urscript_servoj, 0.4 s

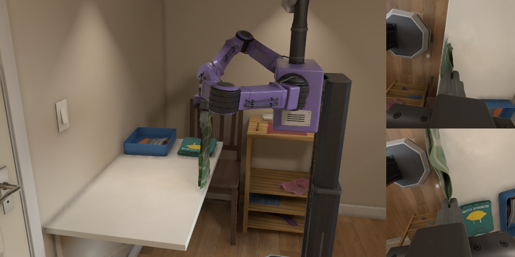R joints 124 28 64 117 -48 -82 13, 410 -50 1089, 8 1 -100, 100 0 8, 3. L joints 95 47 92 124 54 113 -51, 410 123 1089, 9 1 -100, 100 0 9, 3. Torso joints 844. Base. Camera 148 1510 1526, 21 -93 -31, -98 -22 0
servoj([2.1573, 0.4954, 1.1231, 2.0454, -0.8345, -1.4228, 0.2288]) # right
rq_move(248) # right
servoj([1.6507, 0.8238, 1.6051, 2.1625, 0.9349, 1.9698, -0.8827]) # left
rq_move(248) # left
set_torso([0.844])
set_base([0.000, 0.000, 0.0000])

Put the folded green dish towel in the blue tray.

servoj([2.1630, 0.4993, 1.1224, 2.0608, -0.8288, -1.4178, 0.2344]) # right
rq_move(255) # right
servoj([1.6520, 0.8255, 1.6050, 2.1714, 0.9452, 1.9781, -0.8799]) # left
rq_move(250) # left
